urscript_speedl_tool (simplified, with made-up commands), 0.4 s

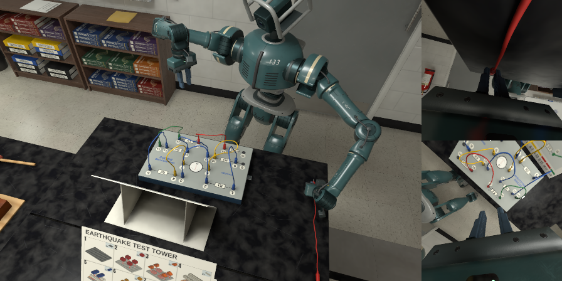R -92 713 990, 9 99 -11, -76 0 -65, 26. L 484 1063 730, 16 63 76, -98 0 21, 11. Base. Camera 1883, 1 73 68, 100 -2 0

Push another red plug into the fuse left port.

right: speedl(in_tool([0.000, 0.000, 0.000, 0.00, 0.00, 0.00]), a=5)
right: rq_move(196)
left: speedl(in_tool([-0.113, 0.110, -0.150, -0.26, 0.77, -0.29]), a=5)
left: rq_move(254)
set_base([0.000, 0.000, 0.000])
